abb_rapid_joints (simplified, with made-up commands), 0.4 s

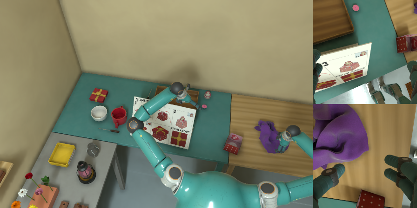R joints 99 98 -73 112 -86 74 39, 502 -371 157, 21 0 -98, -98 -1 -21, 60, tips 0 -39 146, 12 38 147, -12 37 147. L joints 120 82 -63 97 -72 85 -62, 551 216 358, 32 -30 -90, -38 -91 16, 126, tips 0 75 146, 12 -74 147, -12 -74 147. Torso joints 402. Base. Camera -477 182 1647, 60 14 -79, 21 -98 -1
T_ROB_R: MoveAbsJ [98.6,97.6,-72.6,111.6,-86.3,74.2,38.5], v10, fine, tool0;
T_ROB_R: g_MoveTo 59.5;
T_ROB_R: Set_thumb [0.0,-39.1,145.6];
T_ROB_R: Set_index [11.5,37.5,146.6];
T_ROB_R: Set_middle [-11.5,37.5,146.6];
T_ROB_L: MoveAbsJ [120.4,81.6,-63.1,97.4,-72.0,85.1,-62.2], v10, fine, tool0;
T_ROB_L: g_MoveTo 126.1;
T_ROB_L: Set_thumb [0.0,74.9,145.8];
T_ROB_L: Set_index [11.5,-74.0,146.6];
T_ROB_L: Set_middle [-11.5,-74.1,146.6];
Set_torso [402.0];
Set_base [0.0,0.0,0.0];

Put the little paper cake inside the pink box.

T_ROB_R: MoveAbsJ [101.1,98.3,-76.3,107.4,-84.2,76.1,50.7], v80, fine, tool0;
T_ROB_R: g_MoveTo 59.6;
T_ROB_R: Set_thumb [0.0,-39.1,145.7];
T_ROB_R: Set_index [11.5,37.9,146.6];
T_ROB_R: Set_middle [-11.5,37.9,146.6];
T_ROB_L: MoveAbsJ [116.2,88.3,-62.0,93.0,-73.1,84.8,-76.7], v300, fine, tool0;
T_ROB_L: g_MoveTo 125.6;
T_ROB_L: Set_thumb [0.0,74.8,145.8];
T_ROB_L: Set_index [11.5,-74.4,146.5];
T_ROB_L: Set_middle [-11.5,-74.4,146.4];
